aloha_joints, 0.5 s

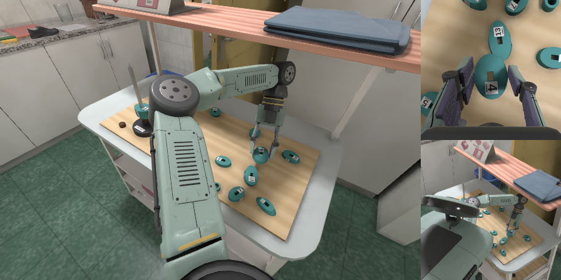R joints -34 108 101 80 52 105 -41, 694 -54 78, -49 3 -87, 7 100 0, 50. Torso joints 583. Base. Head 13 44. Camera 236 18 537, 70 16 -69, 22 -97 0
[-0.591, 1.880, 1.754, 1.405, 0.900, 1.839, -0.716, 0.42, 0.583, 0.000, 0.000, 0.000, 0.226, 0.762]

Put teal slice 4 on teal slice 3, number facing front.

[-0.824, 1.929, 1.664, 1.663, 1.051, 1.827, -0.370, 0.38, 0.583, 0.000, 0.000, 0.000, 0.226, 0.762]
